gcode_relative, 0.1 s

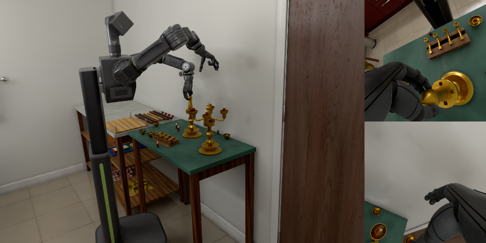R 561 -93 483, 0 0 -100, 100 0 0, 81, tips 13 -11 103, 20 89 104, 5 90 105, -8 34 56, -18 33 50. L 523 167 276, 38 23 -90, 66 61 44, 26, tips 14 -20 104, 20 -59 105, 5 -58 105, -9 -36 47, -18 -35 43. Base. Camera -88 -1663 695, 27 92 -29, 95 -30 -6

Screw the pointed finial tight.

T2 G91 G1 X0.1 Y0.5 Z0.3 A0.2 B0.0 C-8.7 S11.2
